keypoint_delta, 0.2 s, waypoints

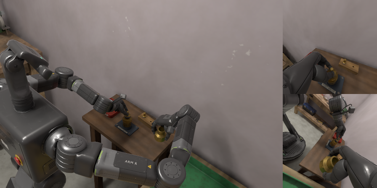R 164 883 777, 0 100 0, -77 0 64, 49, tips 15 14 124, 24 78 125, 7 78 125, -10 43 56, -22 42 51. L -8 920 955, 57 82 4, 7 0 -100, 0, tips 15 -37 124, 16 -59 125, 6 -45 62, -10 -42 56, -22 -42 51. Base. Camera 1040, 5 63 77, 100 -8 0

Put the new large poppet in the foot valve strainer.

R500499500488500510511500491t502535491i498482496m500484495r500500500l501499501 L499505500501500495500500503t501491497i501508497m500500500r500500500l500500500 B500500500
